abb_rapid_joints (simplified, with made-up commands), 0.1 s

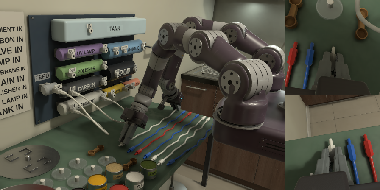R joints -1 62 12 92 107 -43 -22, 465 -332 888, 0 -66 -75, -100 -1 1, 11. L joints -27 67 8 82 133 -53 -26, 471 130 887, 3 64 -77, 100 -3 1, 11. Torso joints 799. Base. Camera -69 917 1398, 49 -81 -32, -85 -53 6
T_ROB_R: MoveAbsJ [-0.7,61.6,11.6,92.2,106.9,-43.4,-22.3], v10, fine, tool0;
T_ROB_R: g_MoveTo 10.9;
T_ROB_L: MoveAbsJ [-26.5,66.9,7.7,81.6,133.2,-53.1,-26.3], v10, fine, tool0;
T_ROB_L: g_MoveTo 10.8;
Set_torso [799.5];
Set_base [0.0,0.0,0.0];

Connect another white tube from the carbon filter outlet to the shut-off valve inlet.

T_ROB_R: MoveAbsJ [-1.2,50.9,13.7,102.0,101.7,-42.2,-21.7], v500, fine, tool0;
T_ROB_R: g_MoveTo 0.0;
T_ROB_L: MoveAbsJ [-28.2,56.3,9.6,91.4,130.6,-51.1,-26.1], v500, fine, tool0;
T_ROB_L: g_MoveTo 0.0;
Set_base [0.3,0.0,0.0];
